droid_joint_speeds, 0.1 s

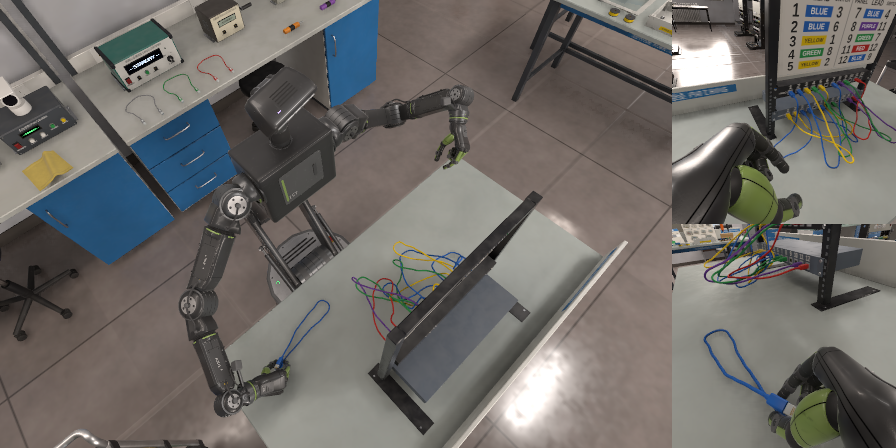R joints 35 56 -36 49 -64 90 124, 402 -407 33, -45 45 -77, 71 71 0, 5, tips 15 33 124, 16 62 125, 7 44 68, -10 41 60, -21 40 55. L joints -7 57 48 103 105 -98 10, 331 418 285, -11 -63 -77, -99 17 0, 15, tips 15 -26 124, 15 -67 125, 6 -44 74, -10 -40 66, -21 -39 59. Torso joints 446. Base. Camera 736 -361 1322, -40 30 -87, 67 74 -6

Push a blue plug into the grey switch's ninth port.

[0.61, -0.03, -0.09, -0.40, -0.15, 0.44, 0.09, 0.92, 0.000, 0.000, 0.000, 0.000, 0.000, 0.000, 0.000, 0.000, 0.012, 0.000, -0.009, 0.005, 0.000, 0.000, 0.000, 0.00, 0.00, 0.00, 0.00, 0.00, 0.00, 0.00, 0.85, 0.000, 0.000, 0.000, 0.000, 0.000, 0.000, 0.000, 0.000, 0.000, 0.000, 0.000, 0.000, 0.000, 0.000, 0.000, 0.000, 0.000, 0.000, 0.00]
